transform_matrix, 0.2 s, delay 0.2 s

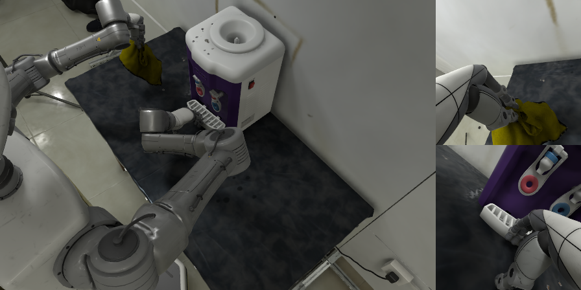R 591 123 26, 14 -2 -99, 98 -17 14, 66, tips 12 10 134, 25 92 135, 7 92 136, -11 93 132. L 662 399 239, 0 0 -100, -86 -50 0, 2, tips 17 -39 135, 26 -53 136, 8 -61 137, -12 -52 131. Base. Camera 100 -424 1088, 41 32 -85, 64 -77 1
right matrix: 0.170 0.976 0.139 0.591 0.985 -0.170 -0.018 0.123 0.006 0.140 -0.990 0.026; gripper: 0.066; thumb: 0.012 0.010 0.134; index: 0.025 0.092 0.135; middle: 0.007 0.092 0.136; ring: -0.011 0.093 0.132
left matrix: 0.502 -0.865 0.001 0.662 -0.865 -0.502 0.003 0.399 -0.002 -0.002 -1.000 0.239; gripper: 0.002; thumb: 0.017 -0.039 0.135; index: 0.026 -0.053 0.136; middle: 0.008 -0.061 0.137; ring: -0.012 -0.052 0.131
base: 0.000 0.000 0.000

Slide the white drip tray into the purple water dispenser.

right matrix: 0.180 0.974 0.138 0.598 0.984 -0.178 -0.021 0.122 0.004 0.139 -0.990 0.026; gripper: 0.067; middle: 0.007 0.092 0.135
left matrix: 0.504 -0.864 0.000 0.662 -0.864 -0.504 0.003 0.399 -0.002 -0.002 -1.000 0.239; gripper: 0.000; thumb: 0.021 -0.076 0.117; index: 0.019 -0.032 0.125; middle: 0.006 -0.046 0.130; ring: -0.012 -0.051 0.131
